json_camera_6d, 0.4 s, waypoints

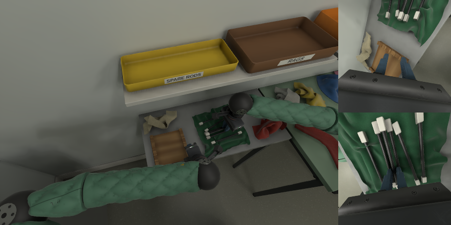R 285 75 798, 3 53 85, -35 -79 50, 12. L 97 166 688, -6 -11 99, 39 91 12, 34. Base. Camera 748, -3 -52 -85
{"right": {"position": [0.285, 0.075, 0.798], "rotation": [-0.937, 0.308, -0.164, -0.348, -0.791, 0.504], "gripper": 0.012}, "left": {"position": [0.097, 0.166, 0.688], "rotation": [0.919, -0.393, 0.017, 0.388, 0.913, 0.122], "gripper": 0.034}, "base": [0.000, 0.000, 0.000]}

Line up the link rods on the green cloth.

{"right": {"position": [0.283, 0.066, 0.783], "rotation": [-0.936, 0.311, -0.166, -0.352, -0.790, 0.503], "gripper": 0.012}, "left": {"position": [0.097, 0.166, 0.688], "rotation": [0.919, -0.393, 0.016, 0.389, 0.913, 0.123], "gripper": 0.034}, "base": [0.000, 0.000, 0.000]}
